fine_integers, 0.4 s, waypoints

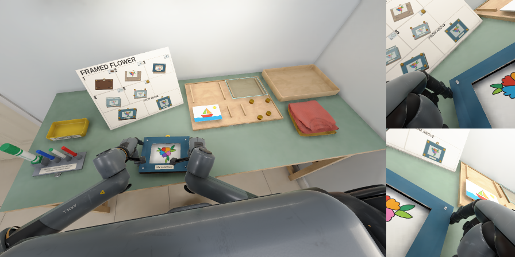R 386 -49 789, 4 10 -99, 97 -22 2, 60, tips 17 -5 123, 28 100 125, 6 44 75, -13 40 67. L 423 190 792, 3 -6 -100, -100 -2 -3, 56, tips 12 3 124, 28 -95 127, 6 -44 73, -13 -41 65. Base. Head -9 57. Camera 119 -11 1410, 54 -8 -84, -16 -99 0
38643,-4925,78922,-24143,-19278,-1416,6004,1743,-485,12291,2842,9966,12484,560,4370,7505,-1309,4015,6689,42261,18964,79171,22205,-21891,962,5629,1191,341,12376,2791,-9489,12671,560,-4388,7333,-1318,-4077,6528,0,0,0,-1561,9960

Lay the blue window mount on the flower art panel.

38632,-4395,78814,-23998,-19348,-1545,5866,2452,-402,12315,2855,9812,12514,560,4370,7539,-1311,4015,6698,42073,18371,78961,21989,-21960,1093,6011,1693,657,12403,2877,-9940,12503,560,-4390,7256,-1324,-4076,6449,-11,0,-2,-1555,9960
